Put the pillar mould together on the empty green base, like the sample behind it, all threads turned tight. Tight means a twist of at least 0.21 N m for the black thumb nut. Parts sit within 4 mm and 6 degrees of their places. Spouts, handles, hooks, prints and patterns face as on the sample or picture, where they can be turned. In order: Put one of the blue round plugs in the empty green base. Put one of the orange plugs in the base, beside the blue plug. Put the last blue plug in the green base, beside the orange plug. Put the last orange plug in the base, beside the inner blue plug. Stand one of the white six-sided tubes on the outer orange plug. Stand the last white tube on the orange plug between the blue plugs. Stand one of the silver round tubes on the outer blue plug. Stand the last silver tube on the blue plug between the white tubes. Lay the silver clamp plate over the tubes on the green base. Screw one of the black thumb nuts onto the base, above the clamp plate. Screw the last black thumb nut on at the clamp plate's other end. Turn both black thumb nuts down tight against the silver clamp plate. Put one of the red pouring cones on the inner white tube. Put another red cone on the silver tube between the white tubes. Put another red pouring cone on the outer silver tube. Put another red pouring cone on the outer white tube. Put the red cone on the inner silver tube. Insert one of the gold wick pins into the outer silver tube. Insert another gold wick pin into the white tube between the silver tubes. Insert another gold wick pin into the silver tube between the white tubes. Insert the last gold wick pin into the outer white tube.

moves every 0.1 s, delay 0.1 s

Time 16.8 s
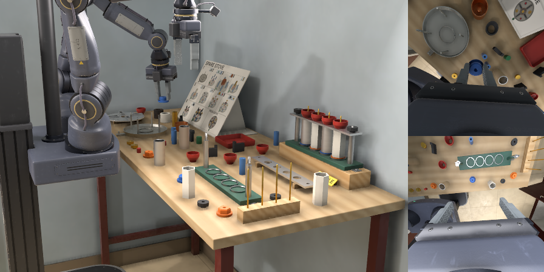C515 R487544615500600500540500408110e409493617 L462592739506599515593500464030e392492727

B500437499
B500433499
B499431499
B499429499
B499427499
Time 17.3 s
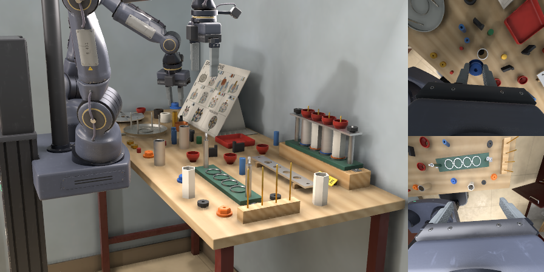C515 R502544581500600500540500408110e425493579 L477592704506599515593500464030e408492689

B500426499
B500428499
B500431499
B499434499
B499437499
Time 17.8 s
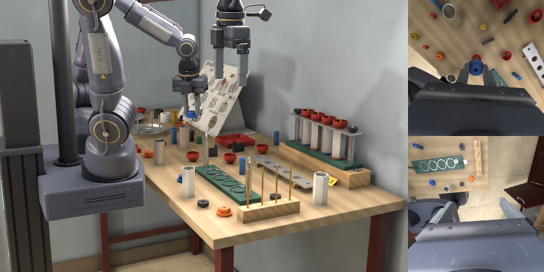C515 R515544548500600500540500408110e437493551 L491592672506599516593500463030e421492661

B499443499
B500447499
B500454499
B500461499
B500469499
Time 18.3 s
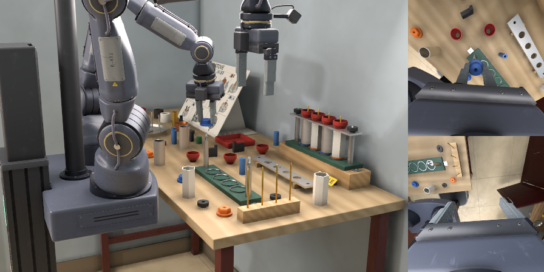C515 R527544518500600500539500408110e450493519 L503592642506599516593500463030e434492630

B500477500
B500485500
B500492500
hold
hold
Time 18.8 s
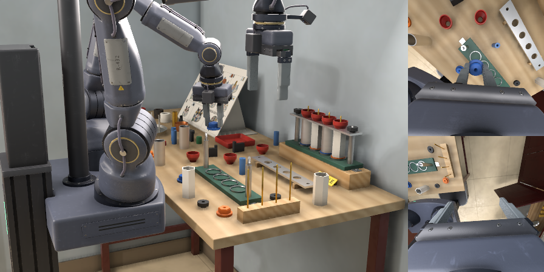C515 R531544510500600500539500408110e452493513 L507592634506599516593500463030e437492623

hold
hold
L499501500
L499504501
L499512501
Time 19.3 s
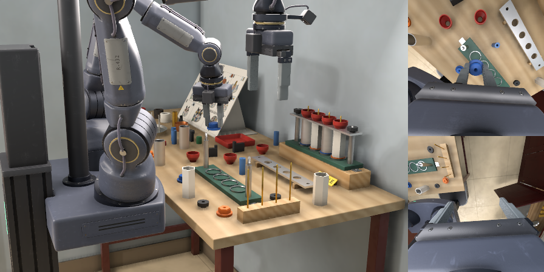C515 R531544510500600500539500408110e453493513 L507592634506599515593500463030e437493623

L499522500
L499534500
L499542501
L499546501500499499500
L499544500
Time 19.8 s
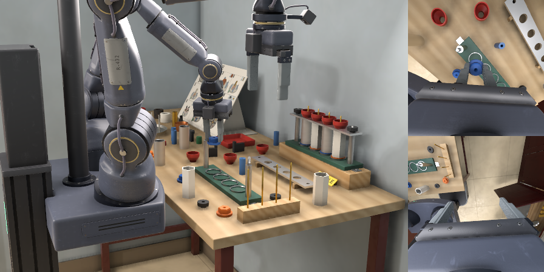C515 R530544510500600500539500408110e453493513 L507606634506599516593501463030e446496620

L499537500
L499528500500500500500
L499515500
L499506500
hold
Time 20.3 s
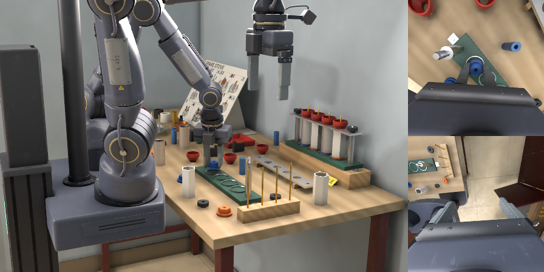C515 R531544510500600500539500408110e453493513 L507623634506599516593500464030e458502616

L499500501
hold
hold
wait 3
L498501500
L497502501
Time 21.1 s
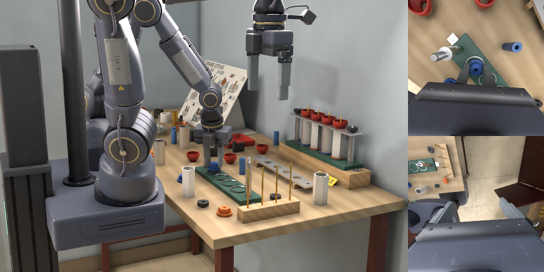C515 R531544510500600500539500408110e453493513 L507624634506599516593500464030e459503616

L497505501
L498507501500499499500
L498506501
L499504501
hold
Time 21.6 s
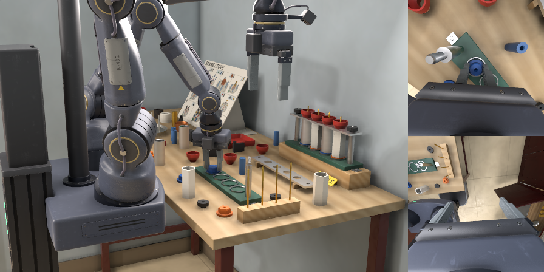C515 R531544510500600500539500408110e453493513 L507627634507598516594500465030e460504615

L499500500
hold
hold
L498500500500500500513
hold
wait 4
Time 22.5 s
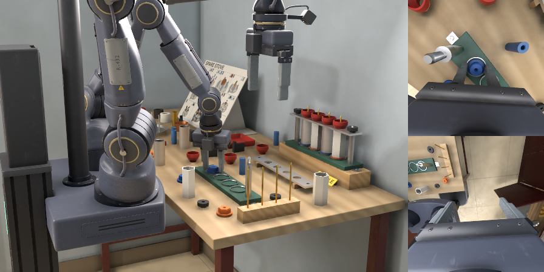C515 R531544510500600500539500408110e453493513 L507627634506598516594500465043e461504615

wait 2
L499498501
L499495501
L498488502
L496479503500499500505
L492468506499498500500
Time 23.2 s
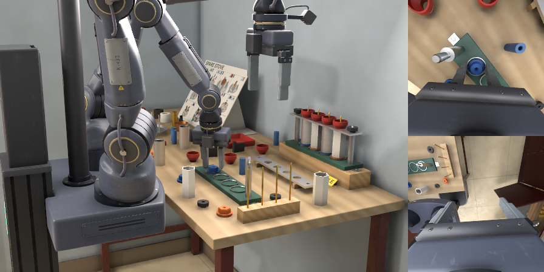C515 R531544510500600500539500408110e453493513 L506623635506598516594500465043e457502616

L488459510499497500500
L483455515499496501500
L479456519499495501500
L476462522498493501500
L472469525498492501500
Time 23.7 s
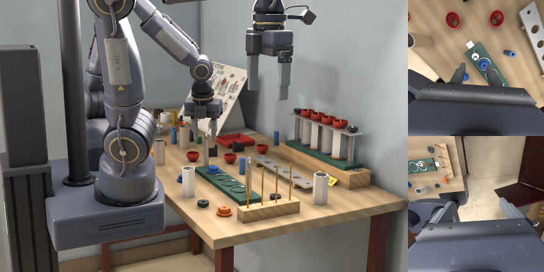C515 R530544510500600500539500408110e453493513 L499603642505599514596500472048e440493624

L467481530497491501500
L463494534497490501500
L462504536497489501500
L461509536497489501500
L460511536497489500500
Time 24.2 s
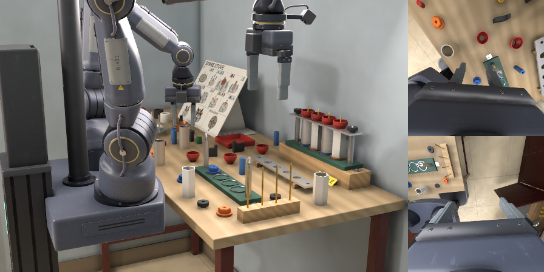C515 R530544510500600500539500408110e453493513 L481597658501600509599500489048e422490640

L459511537497489500500
L460512536497489500500
L461513536498489500500
L465517533498490500500
L469522529498492500500
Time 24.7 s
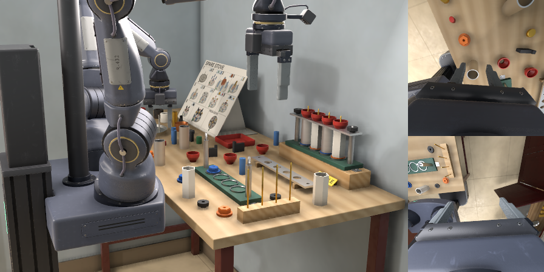C515 R530544510500600500539500408110e453493513 L461604677500600503600499509048e405494657

L478527520499494500500
L486531514500496500500e566496486
L491532510500497501500e559505502
L493530508e543510513
L495523504499499500500e525509515
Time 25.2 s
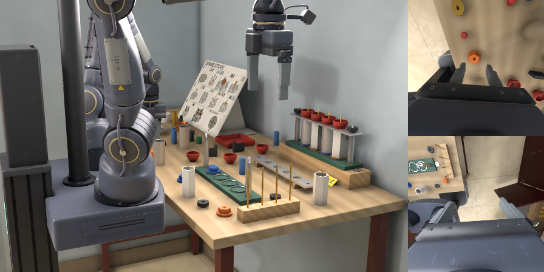C515 R531544510500600500539500408110e453493513 L451621687499600500598501518048e431494654

L496512502e511505510
L498504500
hold
hold
hold
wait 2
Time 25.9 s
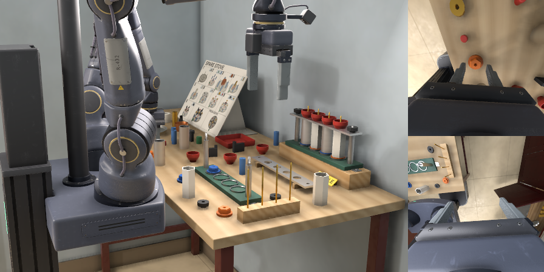C515 R530544510500600500539500408110e453493513 L451624687500600500598500519048e434496657

hold
hold
hold
L500500499
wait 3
L499501500
L499505500
L499511499
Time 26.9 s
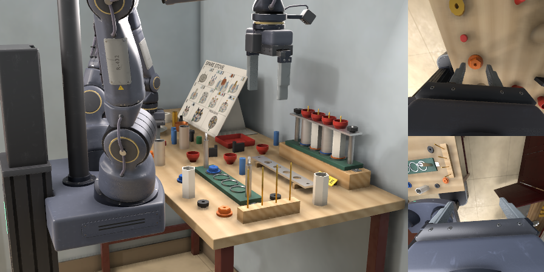C515 R530544510500600500539500408110e453493513 L451625687500600500598500519048e435496657

L499515499501500499460
L499512499501500499460
L499507500500500500460
L499503500
L499501500500500499461
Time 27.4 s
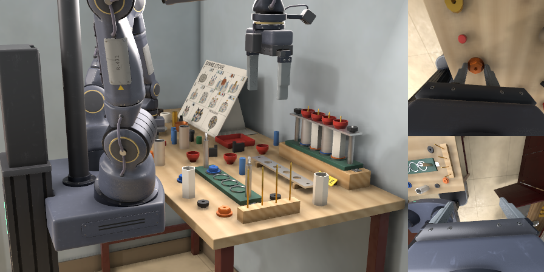C515 R530544510500600500539500408110e453493513 L451631687500600500598500519028e439499661

hold
hold
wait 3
L499498499
L500495499
L501486498500501500500
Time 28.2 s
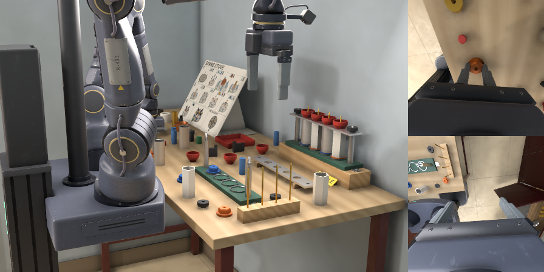C515 R530544510500600500539500408110e453493513 L451631686501600500598499519028e439499662

L504475496
L507462492500501500500e461484475
L510456488500501500500e439487484
L514458483500502501500e434495497
L519464478500503501500
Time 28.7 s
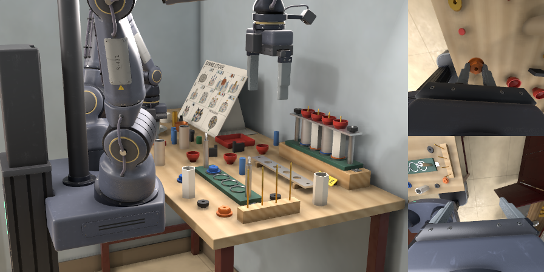C515 R530544510500600500539500408110e453493513 L455614682501600500599499517028e415492653

L527473472500504501500
L533480465500504500500
L536487460500505500500
L538489459500505500500
L538491459499505500500
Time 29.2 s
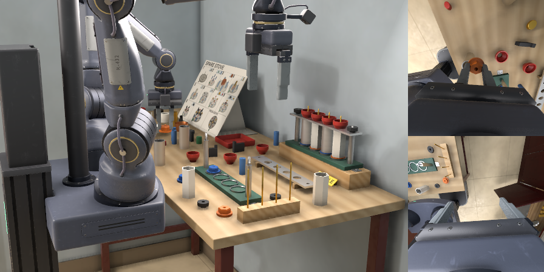C515 R530544510500600500539500408110e453493513 L469603667500600501600500510028e413492651

L540491458499505499500
L539493459499506499500
L537496460499506499500
L535505463499505500500
L534514464499504500500
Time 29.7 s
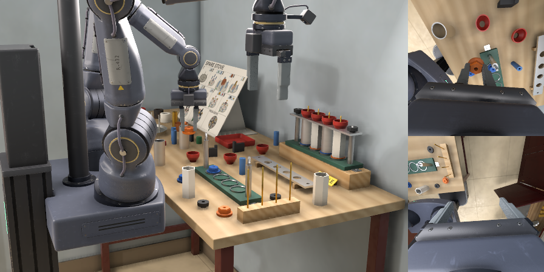C515 R530544510500600500539500408110e453493513 L489599646500600501600500500028e429491636

L531525467500504499500
L529533469500504499500
L527536472499504499500
L525536475499504499500
L520533480
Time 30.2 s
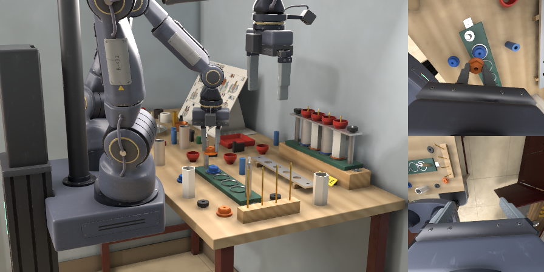C515 R531544510500600500539500408110e453493513 L507614626499600500600501492028e455500620

L514526486499502499500
L508516493
L503507497
R498499501 L500502500500500500500
hold
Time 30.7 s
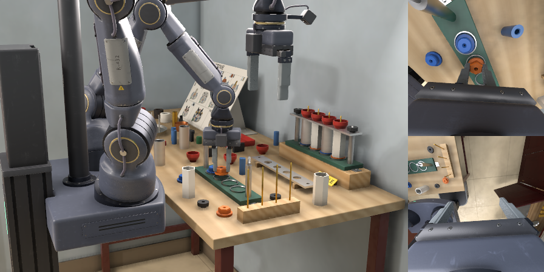C515 R531544510500600500539500408110e453493513 L512624621500600500599500490028e463505617

hold
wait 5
L498501500
L498503500500501500500
L498506500
L498507500
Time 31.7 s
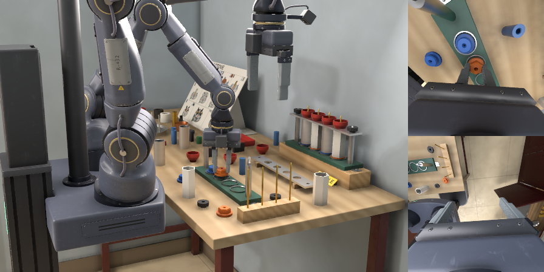C515 R530544510500600500539500408110e453493513 L512625621500600500599500489028e463505617

L499506500
L499504500500500499500
hold
hold
hold
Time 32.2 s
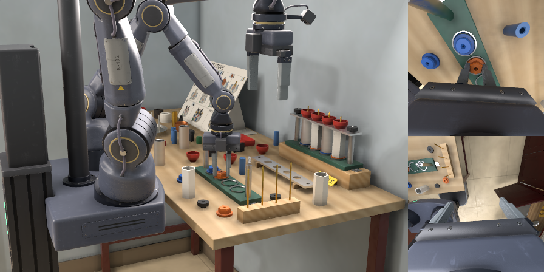C515 R530544510500600500539500408110e453493513 L512627621500600500599500489028e465506617

L498501501500500500514
hold
hold
hold
hold
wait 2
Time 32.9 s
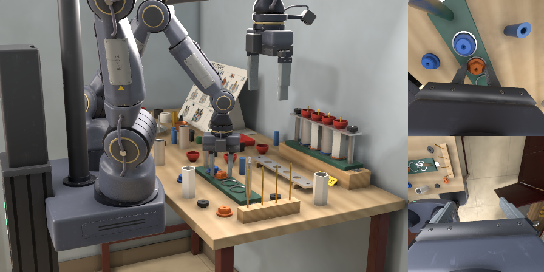C515 R531544510500600500539500408110e453493513 L512628621500600500599500489042e465507617

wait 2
L500498500
L499496500
L498490501
L495484501500500500506
L488480501
L479481502e476485500
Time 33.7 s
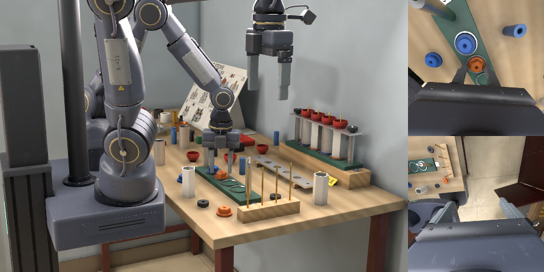C515 R531544510500600500539500408110e453493513 L512624621500600500599500489042e462505617

L468487503
L460495503
L457504504
L458509504
L467512503500499500500
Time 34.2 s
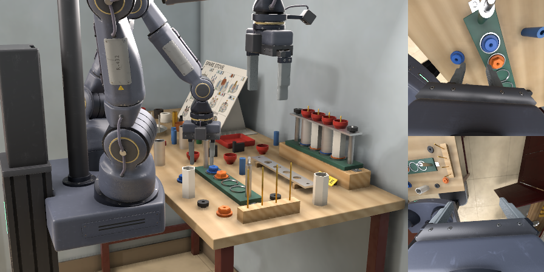C515 R530544510500600500539500408110e453493513 L493620622500600500599500489048e448497619

L476512502
L487508501
L494504501
hold
hold
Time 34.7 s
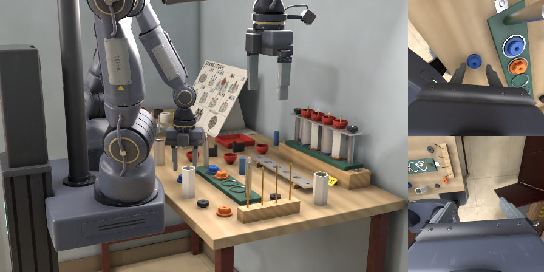C515 R530544510500600500539500408110e453493513 L484624623500600500599500489048e448496620

L499500500
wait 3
L498501501
L497504501
L496511500
L496516500500500500460
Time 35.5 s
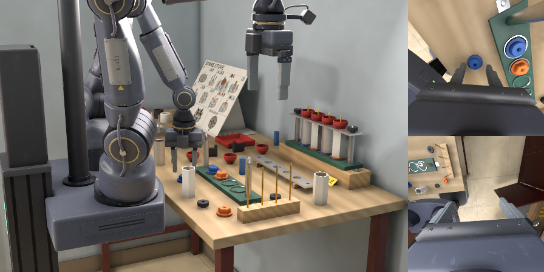C515 R530544510500600500539500408110e453493513 L484626623500600500599500489048e449497620

L497514501500500500460
L499507501500500500460
hold
L499500500
L499500500500500500467
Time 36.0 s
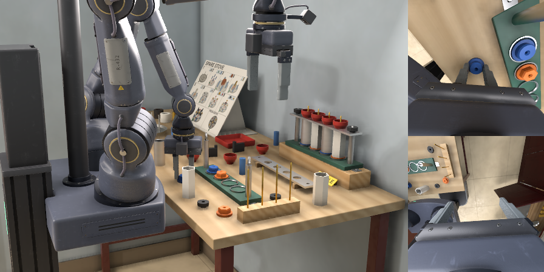C515 R530544510500600500539500408110e453493513 L483631623500600500599500489030e454500619

hold
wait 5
L499498500
L500495500
L501487500
L503478499
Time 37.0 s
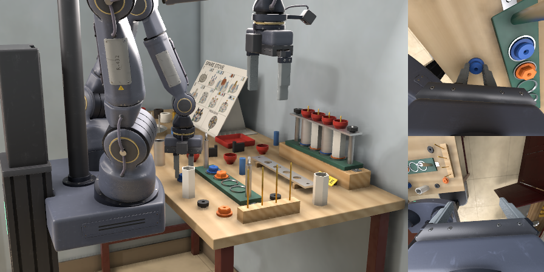C515 R530544510500600500539500408110e453493513 L484629623500600500599500490030e454499619

L507467496
L512460495
L518458493
L523465490
L531477486
